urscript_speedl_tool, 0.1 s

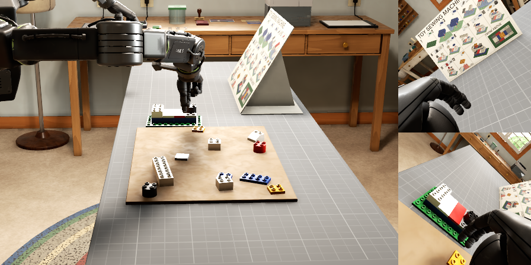R -37 475 1611, 0 100 0, 4 0 100, 43, tips 13 11 105, 21 66 106, 6 66 106, -8 34 56, -18 33 50. L -232 363 2011, 0 100 0, -95 0 -31, 44, tips 13 -11 104, 20 -67 105, 5 -67 105, -9 -34 55, -18 -32 50. Base. Camera 565, 0 32 95, 100 0 0

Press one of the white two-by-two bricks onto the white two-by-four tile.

speedl(in_tool([0.000, 0.000, 0.000, 0.00, 0.00, 0.00]), a=5) # right
rq_move(85) # right
set_thumb([0.000, 0.000, 0.000]) # right
set_index([0.000, 0.000, 0.000]) # right
set_middle([0.000, 0.000, 0.000]) # right
set_ring([0.000, 0.000, 0.000]) # right
set_little([0.000, 0.000, 0.000]) # right
speedl(in_tool([0.000, 0.000, 0.000, 0.00, 0.00, 0.00]), a=5) # left
rq_move(116) # left
set_thumb([0.000, 0.000, 0.000]) # left
set_index([0.000, 0.000, 0.000]) # left
set_middle([0.000, 0.000, 0.000]) # left
set_ring([0.000, 0.000, 0.000]) # left
set_little([0.000, 0.000, 0.000]) # left
set_base([0.000, 0.000, 0.00])
